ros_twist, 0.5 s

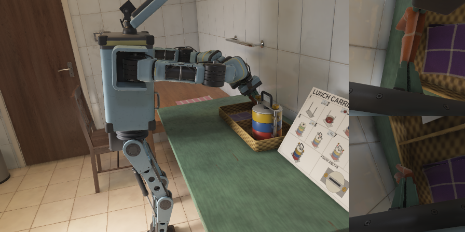R 619 -127 979, 48 -5 -88, -88 -1 -48, 2. L 616 -11 982, 47 -29 -83, -87 -1 -49, 3. Base. Camera -7 -1455 1482, 12 93 -36, 98 -17 -11

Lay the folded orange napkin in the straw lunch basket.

right_twist: {linear: {x: -0.118, y: -0.003, z: -0.060}, angular: {x: 0.06, y: 0.34, z: 0.02}}
right_gripper: {position: 0.005}
left_twist: {linear: {x: -0.114, y: -0.004, z: -0.059}, angular: {x: 0.09, y: 0.33, z: 0.03}}
left_gripper: {position: 0.006}
cmd_vel: {linear: {x: 0.000, y: 0.000}, angular: {z: 0.000}}
